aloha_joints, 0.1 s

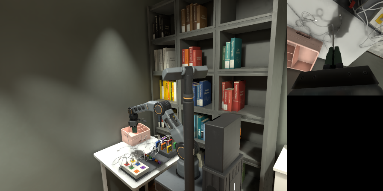R joints -1 32 76 0 72 144, 586 13 201, 0 0 -100, -61 79 0, 3. Torso joints 400. Base. Camera -495 832 762, 74 -65 -18, -67 -74 -6
[-0.024, 0.557, 1.334, 0.001, 1.254, 2.509, 0.03, 0.400, 0.000, 0.000, 0.000]

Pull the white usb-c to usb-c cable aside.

[-0.024, 0.557, 1.334, 0.001, 1.255, 2.509, 0.00, 0.400, 0.000, 0.000, 0.000]
